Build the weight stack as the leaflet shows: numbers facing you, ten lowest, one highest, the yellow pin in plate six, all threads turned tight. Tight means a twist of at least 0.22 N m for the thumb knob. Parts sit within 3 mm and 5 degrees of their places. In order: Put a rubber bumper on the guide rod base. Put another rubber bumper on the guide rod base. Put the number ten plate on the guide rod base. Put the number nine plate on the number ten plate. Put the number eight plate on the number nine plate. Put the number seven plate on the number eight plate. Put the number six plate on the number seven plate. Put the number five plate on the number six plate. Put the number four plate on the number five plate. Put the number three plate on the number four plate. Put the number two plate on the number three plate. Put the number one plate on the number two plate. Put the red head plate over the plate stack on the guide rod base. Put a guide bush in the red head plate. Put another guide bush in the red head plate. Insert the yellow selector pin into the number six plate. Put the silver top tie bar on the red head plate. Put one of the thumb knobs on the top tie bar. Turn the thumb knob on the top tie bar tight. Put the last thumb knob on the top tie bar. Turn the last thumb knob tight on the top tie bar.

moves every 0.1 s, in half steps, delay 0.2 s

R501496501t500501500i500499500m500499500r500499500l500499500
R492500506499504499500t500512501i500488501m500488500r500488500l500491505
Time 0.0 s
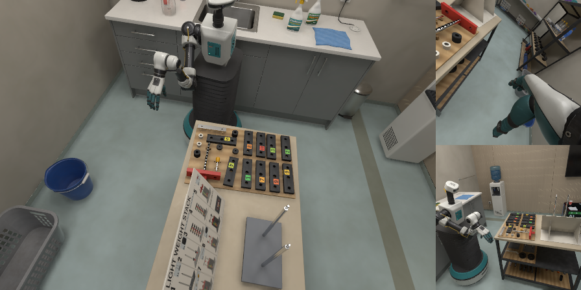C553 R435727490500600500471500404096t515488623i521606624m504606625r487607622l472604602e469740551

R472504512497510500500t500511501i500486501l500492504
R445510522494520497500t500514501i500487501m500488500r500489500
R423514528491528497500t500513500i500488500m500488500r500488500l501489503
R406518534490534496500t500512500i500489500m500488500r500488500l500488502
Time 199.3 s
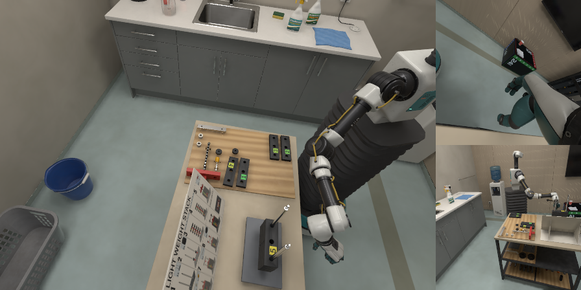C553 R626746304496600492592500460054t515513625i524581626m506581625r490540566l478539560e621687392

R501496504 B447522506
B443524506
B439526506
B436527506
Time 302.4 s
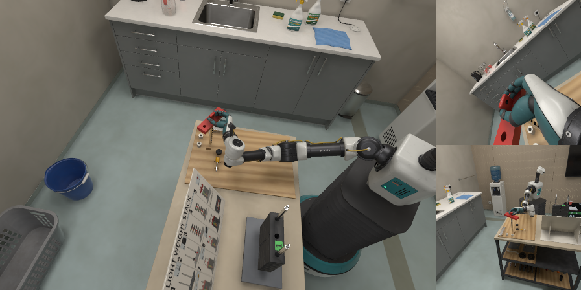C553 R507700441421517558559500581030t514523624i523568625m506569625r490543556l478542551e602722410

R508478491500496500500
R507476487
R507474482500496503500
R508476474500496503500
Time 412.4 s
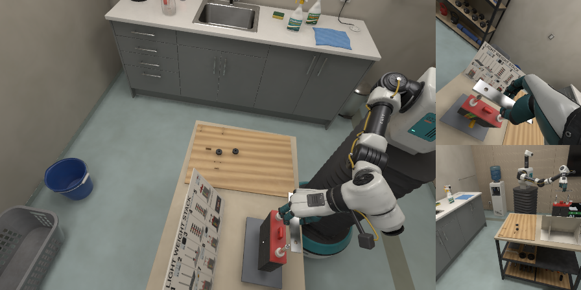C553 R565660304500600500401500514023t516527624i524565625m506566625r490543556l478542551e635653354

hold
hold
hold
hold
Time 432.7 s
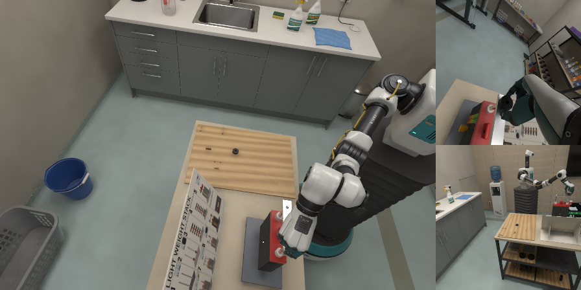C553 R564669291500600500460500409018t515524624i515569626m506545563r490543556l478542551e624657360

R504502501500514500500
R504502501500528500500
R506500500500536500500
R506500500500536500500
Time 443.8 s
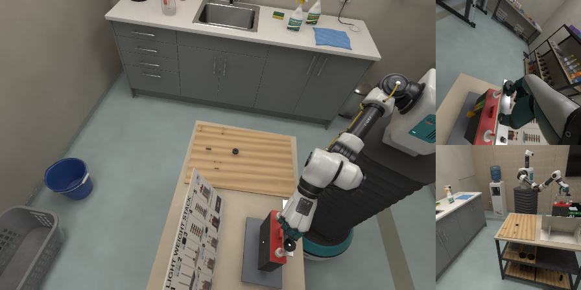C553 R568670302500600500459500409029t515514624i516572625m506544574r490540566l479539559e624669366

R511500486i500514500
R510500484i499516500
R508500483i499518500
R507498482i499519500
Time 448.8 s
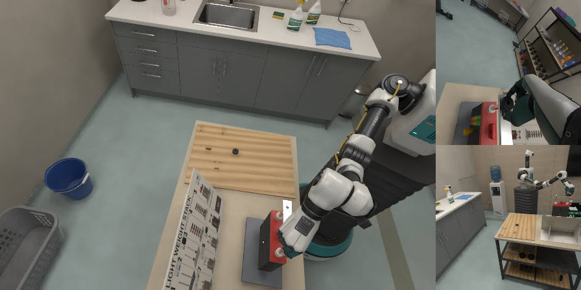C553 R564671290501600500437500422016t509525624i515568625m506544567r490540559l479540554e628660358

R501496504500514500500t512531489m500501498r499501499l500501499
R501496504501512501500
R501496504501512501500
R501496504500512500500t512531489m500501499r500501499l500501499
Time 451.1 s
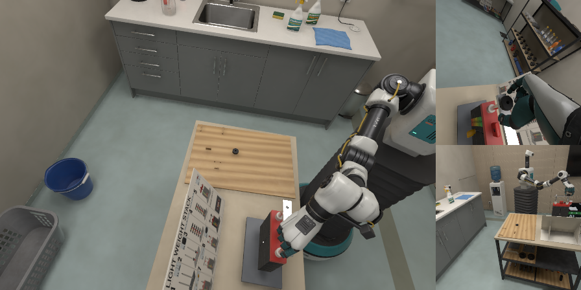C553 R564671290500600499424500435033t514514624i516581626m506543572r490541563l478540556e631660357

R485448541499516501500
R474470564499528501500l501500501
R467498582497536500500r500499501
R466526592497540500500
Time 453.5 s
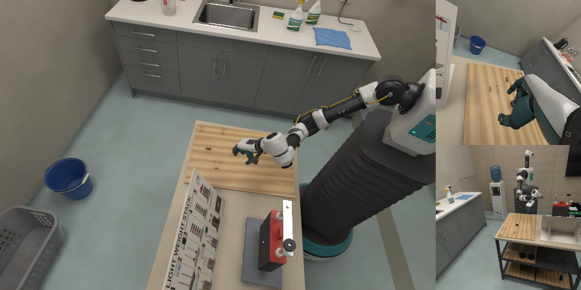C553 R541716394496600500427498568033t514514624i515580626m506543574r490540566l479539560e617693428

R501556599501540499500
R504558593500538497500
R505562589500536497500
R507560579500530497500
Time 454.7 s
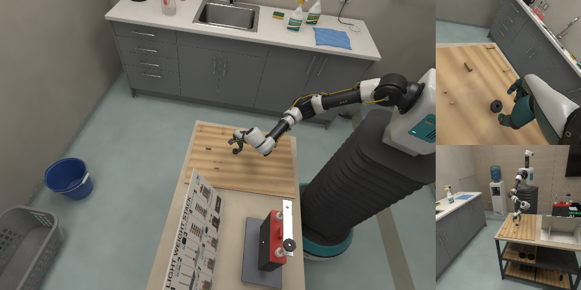C553 R542744432500600500470500595033t514514624i515580626m506543574r490540566l479539560e618687452

hold
hold
R501496496
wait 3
R501512499
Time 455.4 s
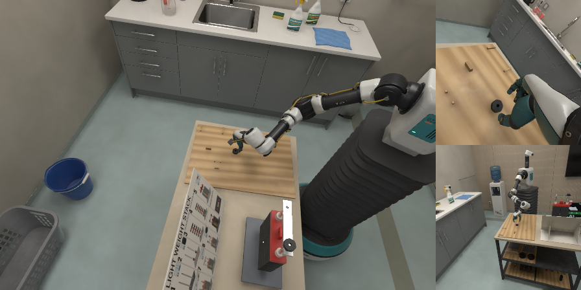C553 R542744432500600500470500595033t514514624i515580626m506543574r490540566l479539560e618687451

R501526499
R503534500
R501532501
R501530499
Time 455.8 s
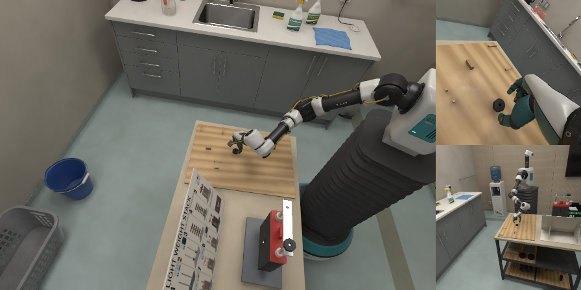C553 R542748432500600500470500595033t514514624i515580626m506543574r490540566l479539560e619689449

R501528499
R501522499
R503518500
R503508500
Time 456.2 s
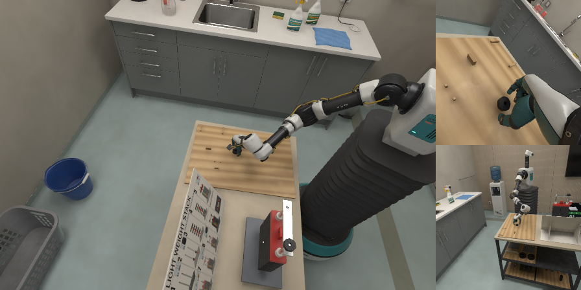C553 R542754432500600500470500595033t514514624i515580626m506543574r490540566l479539560e621692445

hold
hold
Rt501505500i500495500
hold
Ri500495500
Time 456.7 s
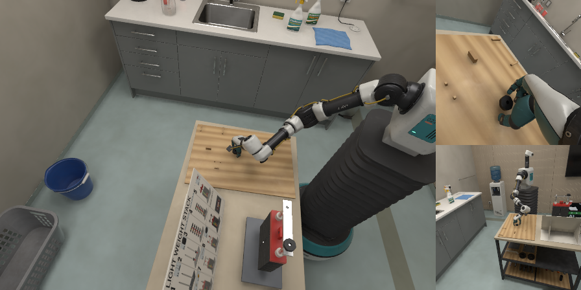C553 R542756432500600500470500595033t514514624i515580626m506543574r490540566l479539560e622693443

Rt500504500i499495500
Ri500495500
Rt500503500i500494500
Rt500504500i500494500
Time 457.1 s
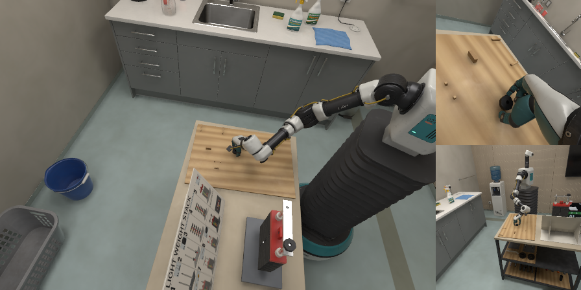C553 R542756432500600500470500595024t515520624i515573626m506543574r490540566l479539560e622693443

Ri500494500
Rt500501500i500497499
Rt500505499i501494498r500501499l500500499
Rt500510498i501490497m500500497r500500497l501500497
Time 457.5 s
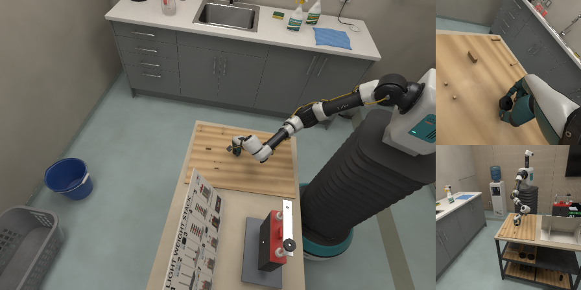C553 R542756432500600500470500595020t515521624i515569626m506543574r490540566l479539560e622693444

Rt501512498i501489498
Rt501512498i501489498m500500497r500500497l501501497
Rm500500497r500500497l501501497
Ri502488497m500500497r500500497
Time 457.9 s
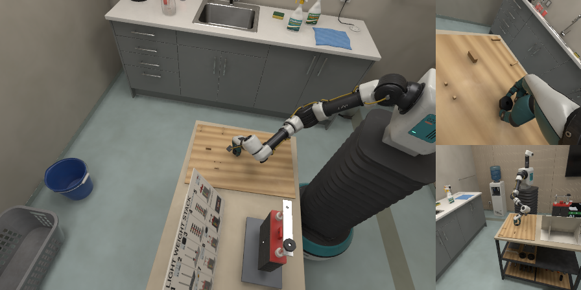C553 R542756432500600500470500595018t515522624i515567625m507543571r490540563l479539557e622693444

Rm500500497r500500497l500500498
hold
Rm500500497r500501497l500500498
R501488499
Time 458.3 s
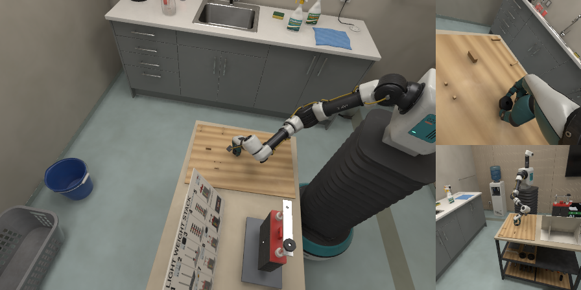C553 R542756432500600500470500595018t515522624i515567626m507543567r490540560l479540554e622693444

R501470499
R500446494500496500500m500501498r499501499l500501499
R500424486503492500500
R500410466503484500500
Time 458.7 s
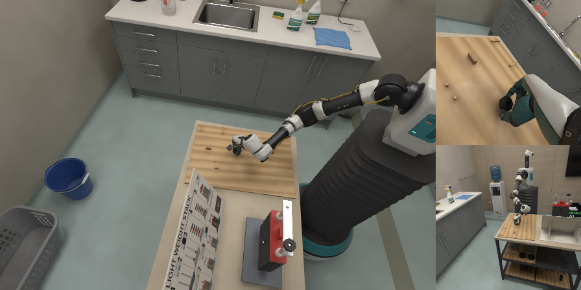C553 R542753432500600500470500595018t515522624i515567626m507543565r490541558l479540552e621693445

R502408443503474497500i501489497m500501499r500501499l500501499
R502412426503464497500
R505420418501460499500
R507428418500460500500
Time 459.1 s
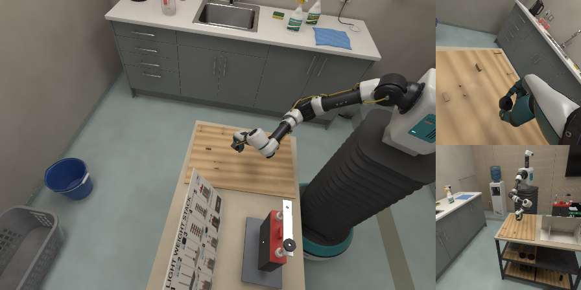C553 R541736423500600502457498590019t515522624i515567625m507545563r490542557l478541551e618688449

R509434419500460500500
R510436421500460500500
R510436421500460500500
R513438421500460500500
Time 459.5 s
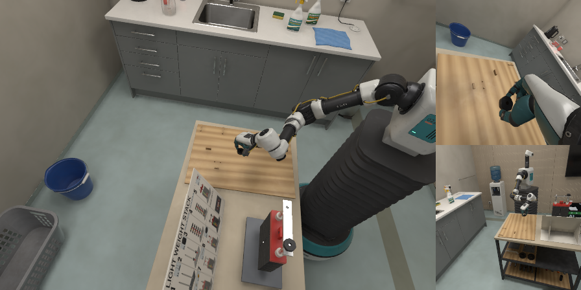C553 R542722407500600503433498574019t515522624i515567625m507545563r490542556l478542551e617689444

R513438421500460500500
R515438422500460500500
R515436422499458501500
R517438422499458501500
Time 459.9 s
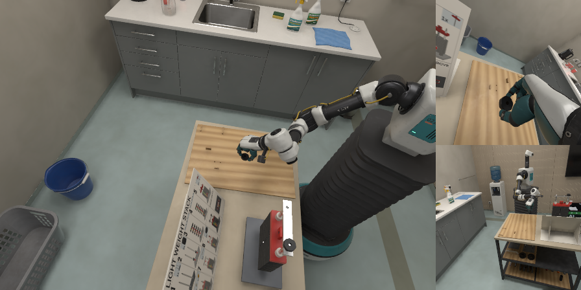C553 R544710391499600503415498552019t515522624i515567625m507545563r490542556l478542551e617692433

R517438422499460501500
R520438422499460501500
R520438422500460500500
R522438421500460500500
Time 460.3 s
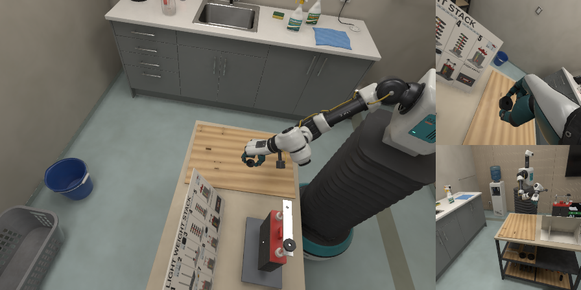C553 R547697375498600502403498525019t515522624i515567625m507545563r490542556l478542551e617693420

R524438420500460500500
R526438419499460501500
R527440420499460501500
R530442420499460499500
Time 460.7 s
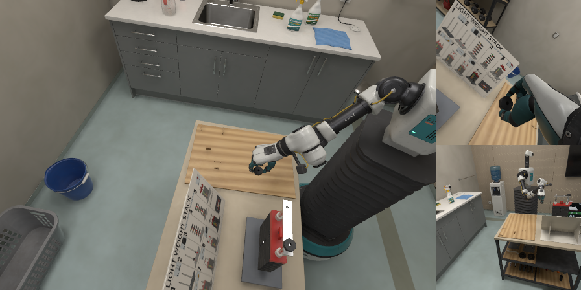C553 R551685359497600501400498497019t515522624i515567625m507545563r490542556l478542551e618691404

R534444416499458499500
R539448415499460499500
R544452412500460500500
R546460416500464497500
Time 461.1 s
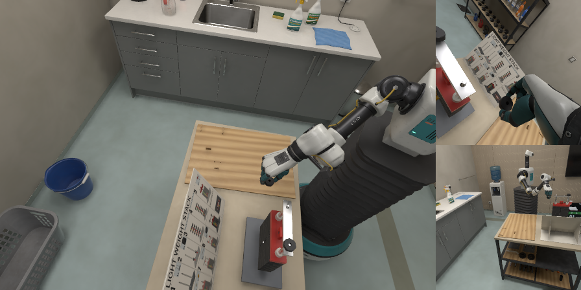C553 R557674341498600500405498468019t515522624i515567625m507545563r490542556l478542551e620686388

R543468424500468497500
R536478440500476497500
R528484457499484499500
R518490476500490500500
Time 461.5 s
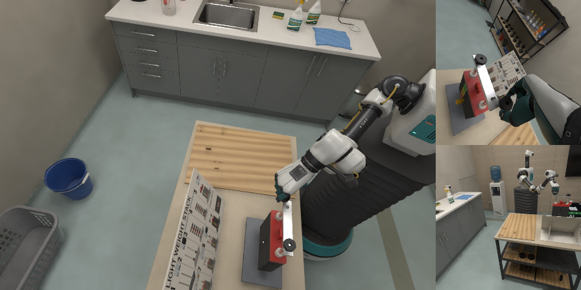C553 R565667325499600500416500446019t515522624i515567625m507545563r490542556l478542551e625679373

R510494490
hold
hold
hold
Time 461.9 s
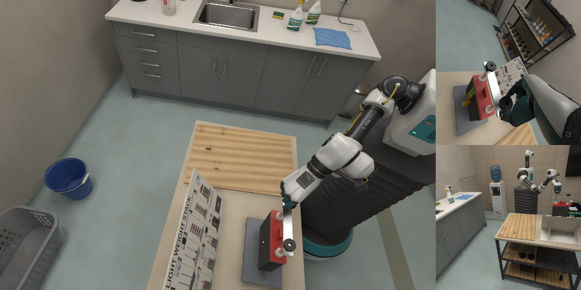C553 R568666320500600501419500441019t515522624i515567625m507545563r490542556l478542551e627676369

hold
hold
R504496504
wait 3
R501504499t500512497r500501499
R500508497
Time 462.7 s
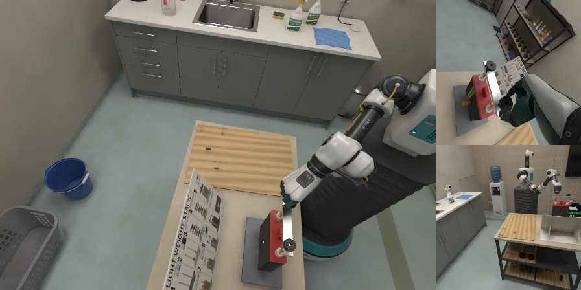C553 R568666320500600501419500441019t515522624i515567625m507545563r490542556l478542551e627676369

R501508496
R503502497
R504500499
R504498501
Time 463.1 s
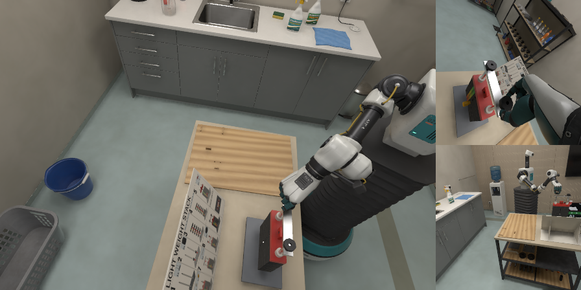C553 R568668320500600501419500441019t515523624i515567625m507545563r490543556l478542551e627677369

hold
R503498503
hold
R501498501
R503498500
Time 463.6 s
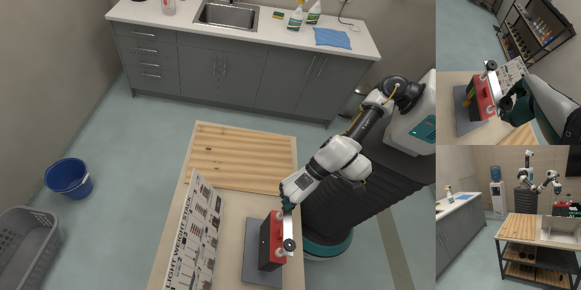C553 R568668320500600501419500441019t515523624i515567625m507545563r490543556l478542551e628677370

R503500500
hold
hold
hold
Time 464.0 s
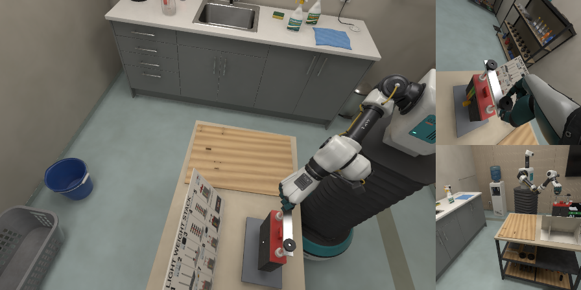C553 R568669320500600501419500441019t515522624i515567625m507545563r490543556l478542551e628678370

R504498501
R504502501500502500500
R504502501500514500500
R503502500500528500500
R503498500499536501500
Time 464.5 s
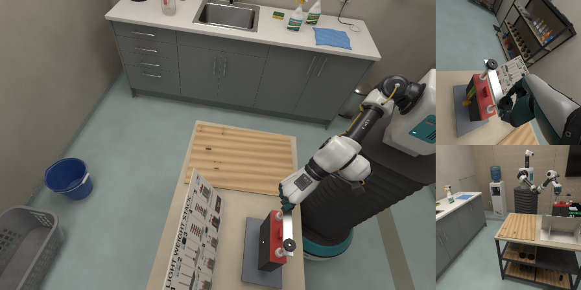C553 R568670320500600501419500442019t515522624i515567625m507545563r490543556l478542551e628678370

R503498500500536500500
R501498501500536500500
R501498501500536500500
R503498503501536501500
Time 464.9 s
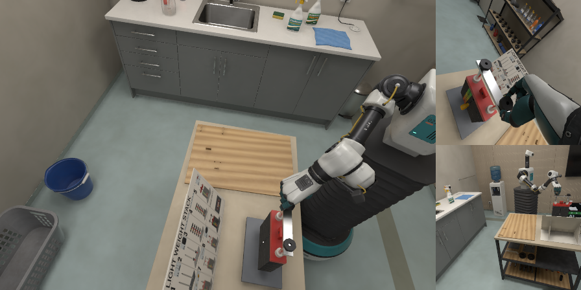C553 R568670320500600500408500461019t514522624i515567625m507545563r490543556l478542551e631678367

R504498501501536501500
R504498501500536500500
R504498501500536500500
R503498503500536500500
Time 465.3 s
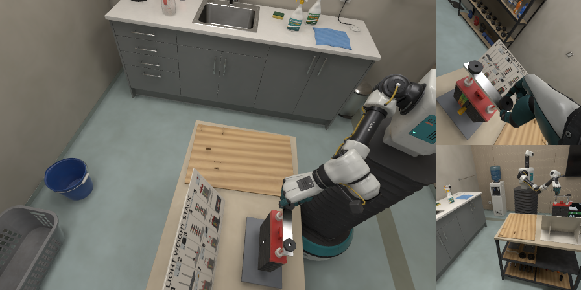C553 R567670320500600500401500485019t514522624i515567625m507545563r490543556l478542551e634676363

R501498501500538500500
R503498500500536500500t503511498
R504498501501534501500
R504498501501522501500
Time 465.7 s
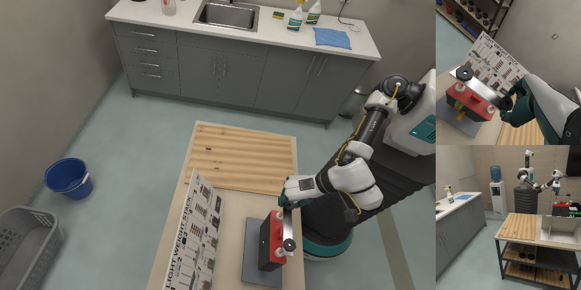C553 R567670320500600500401500511019t514522624i515567625m507545563r490543556l478542551e635673361

hold
hold
Rt501509498i501492498
Rt500503500i500497500
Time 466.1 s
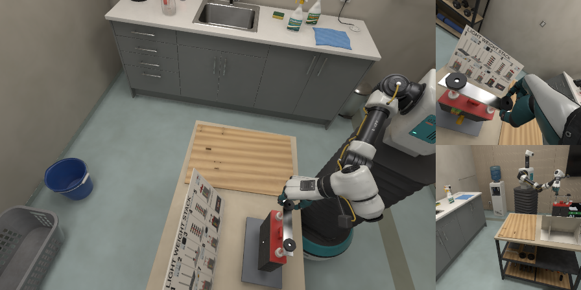C553 R567670320500600501404500527019t515522624i515567625m507545563r490543556l478542551e636670359

Rt500499500i500501500
Rt500497500i500503500
Rt500495500i500505500
Rt500491500i500511500m500499505r500498504l500499504
Rt500495500i500509500m500499506r500499503l500499503
Rm500500506r500498507l501498506
Ri500501500m500500506r500499504l500499503
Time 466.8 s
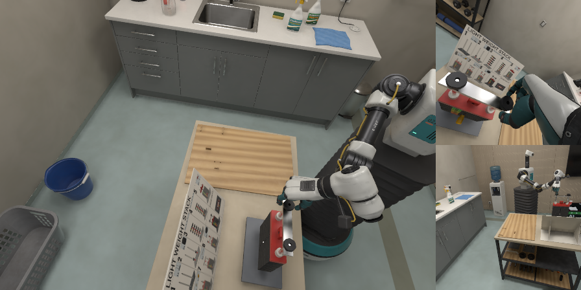C553 R568671320500600501404500527028t514517624i515574626m507545564r490542556l478541552e636671359

Rm500499505l500500503
R509496503r500500502l500500502
R536494515499496499500m500500502r500500502
R564494523499492499500r500500502
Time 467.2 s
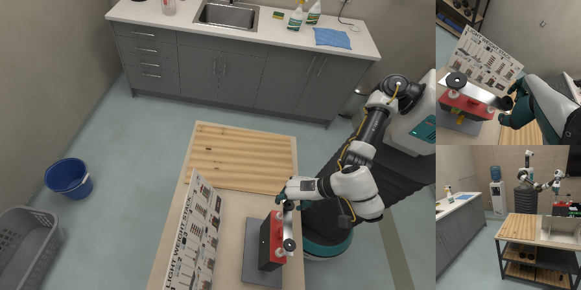C553 R568670320500600501404500527033t514514624i515580626m507544572r490540562l478540557e636671359

R571494510500490500500r500500502l501500501
R558496487500490500500
R532496459500490500500i502493500
R506496442500488500500i503493500
